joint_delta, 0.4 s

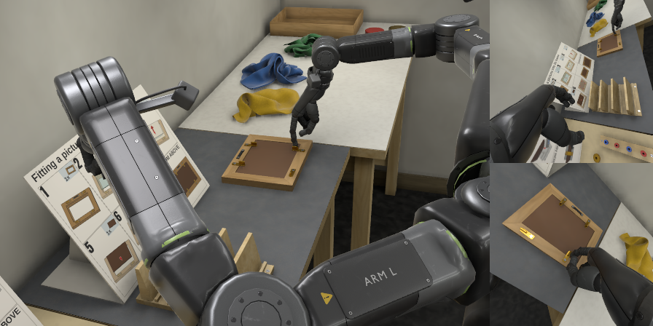R joints 82 70 -88 87 85 -70 11, 454 -437 60, -40 -5 -91, 91 11 -41, 0, tips 33 78 94, 29 110 121, 5 40 64, -10 38 59, -22 38 54. L joints 93 57 -60 89 101 -86 -14, 495 280 323, 0 0 -100, -66 75 0, 59, tips 15 -10 125, 24 -84 126, 7 -84 126, -10 -41 66, -21 -39 59. Torso joints 322. Base. Camera 40 801 754, 39 -77 -51, -90 -42 -6

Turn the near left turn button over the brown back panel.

R508510512627467466620500t500500500i500500501m500500500r500500500l500500500 L500500500500500500500501t501500500i500501500m500500500r500500500l500500499 B500500500
